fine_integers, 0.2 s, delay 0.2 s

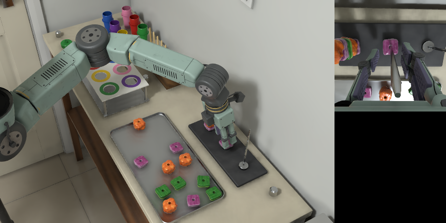R 842 -56 71, 24 5 -97, 20 -98 0, 44. Base. Camera 421 -857 1049, 21 68 -70, 95 -30 -1
84233,-5624,7122,-30808,-3145,-3795,4382,0,0,0

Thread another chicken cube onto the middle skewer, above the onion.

76694,-6475,8270,-31044,-1464,-3760,4378,-1,8,0
